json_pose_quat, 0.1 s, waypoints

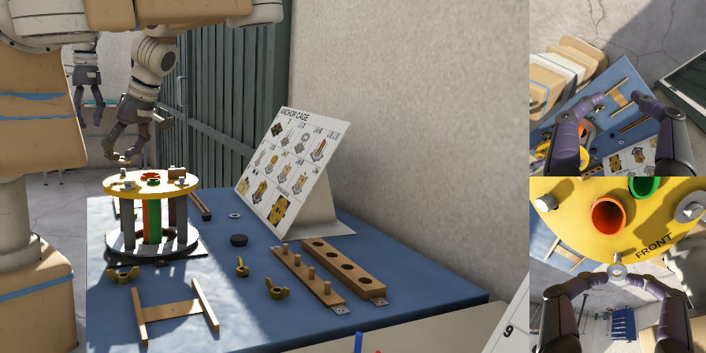R 241 6 178, -15 38 -91, -93 -37 0, 21, tips 0 -20 130, 0 18 131. L 307 301 221, 0 0 -100, 86 50 0, 38, tips 0 28 146, 0 -27 146. Base. Camera -174 -821 367, 70 68 -24, 70 -71 3
{"right": {"position": [0.241, 0.006, 0.178], "rotation": [0.116, -0.809, 0.550, 0.171], "gripper": 0.021, "thumb": [0.000, -0.020, 0.130], "index": [0.000, 0.018, 0.131]}, "left": {"position": [0.307, 0.301, 0.221], "rotation": [0.001, -0.499, -0.867, 0.000], "gripper": 0.038, "thumb": [0.000, 0.028, 0.146], "index": [0.000, -0.027, 0.146]}, "base": [0.000, 0.000, 0.000]}

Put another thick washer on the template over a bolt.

{"right": {"position": [0.242, 0.006, 0.170], "rotation": [0.100, -0.814, 0.554, 0.147], "gripper": 0.007, "thumb": [0.000, -0.018, 0.129], "index": [0.000, 0.013, 0.129]}, "left": {"gripper": 0.039}}
